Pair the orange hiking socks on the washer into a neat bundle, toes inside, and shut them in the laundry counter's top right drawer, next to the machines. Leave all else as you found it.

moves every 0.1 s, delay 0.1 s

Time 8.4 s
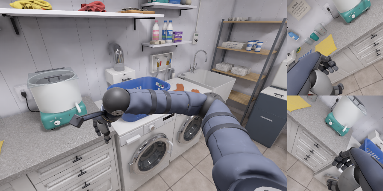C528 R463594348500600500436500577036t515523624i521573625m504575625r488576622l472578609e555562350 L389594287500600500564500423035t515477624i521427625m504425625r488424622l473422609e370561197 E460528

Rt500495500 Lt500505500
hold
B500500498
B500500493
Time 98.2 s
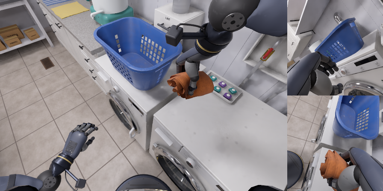C554 R532581318514591460469543585021t516528625i521563626m504563625r487558622l472559609e611525294 L443651309523574563474567430032t515477624i521430625m504430625r488429622l473427609e366581243 E500554

B500500513
B500500515
B500500516
B500500516
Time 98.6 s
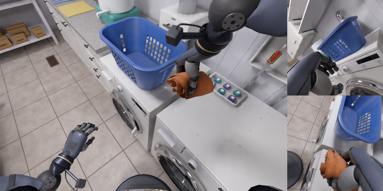C554 R532581318514591460469543585021t516528625i521563626m504563625r487558622l472559609e611525294 L443651309523574563474567430032t515477624i521430625m504430625r488429622l473427609e366581243 E500554

B500500517
B500500517
B500500517
B500500515
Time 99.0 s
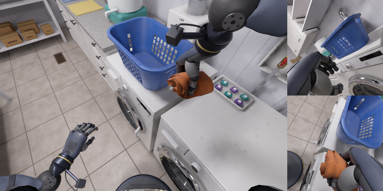C554 R532581318514590460469543585021t516528625i521563626m504563625r487558622l472559609e611525294 L443651309523574563474567430032t515477624i521430625m504430625r488429622l473427609e366581243 E500554

B500500514
B500500512
B500500510
B500500508
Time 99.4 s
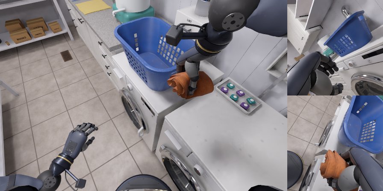C554 R532581318514590460469543585021t516528625i521563626m504563625r487558622l472559609e611525294 L443651309523574563474567430032t515477624i521430625m504430625r488429622l473427609e366581243 E500554

B500500506
hold
B500500501
B500500502
